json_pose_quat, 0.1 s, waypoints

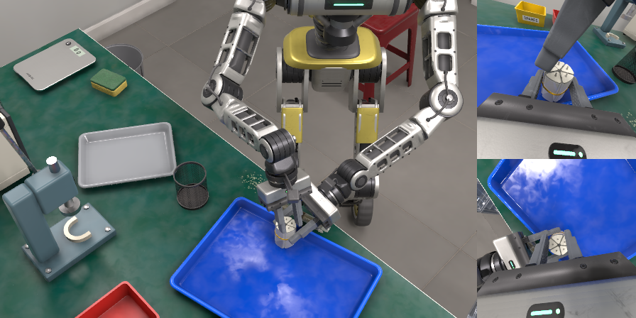R 600 -149 847, 28 16 -95, 48 -88 -1, 31. L 581 -157 795, 54 -77 -34, -82 -57 0, 50. Camera 1368 -216 1936, -66 -4 -75, -3 100 -3
{"right": {"position": [0.600, -0.149, 0.847], "rotation": [0.044, -0.956, -0.241, -0.159], "gripper": 0.031}, "left": {"position": [0.581, -0.157, 0.795], "rotation": [0.265, 0.726, -0.379, 0.510], "gripper": 0.050}}

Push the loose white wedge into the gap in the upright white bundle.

{"right": {"position": [0.603, -0.148, 0.846], "rotation": [0.022, -0.965, -0.248, -0.084], "gripper": 0.000}, "left": {"position": [0.582, -0.157, 0.794], "rotation": [0.263, 0.725, -0.380, 0.511], "gripper": 0.047}}
